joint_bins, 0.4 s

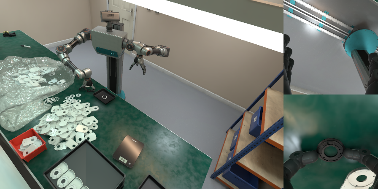R joints 78 16 -99 81 -100 76 -24, 521 -26 752, 0 0 -100, 2 -100 0, 38, tips 0 -29 129, 23 99 132, 0 27 131, -23 99 132. L joints 5 93 14 122 -77 104 -56, 344 427 1040, 0 0 -100, 0 -100 0, 126, tips 0 76 145, 23 -74 147, 0 -74 147, -23 -74 147. Torso joints 635. Base. Camera 1559 676 1833, -74 -10 -66, -25 96 14

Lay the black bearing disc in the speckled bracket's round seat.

134 130 131 134 132 134 130 47 128 128 128 128 121 133 128 128 128 128 125 131 128 128 128 128 128 128 128 255 128 128 128 128 128 128 128 128 128 128 128 128 128 128 128 128
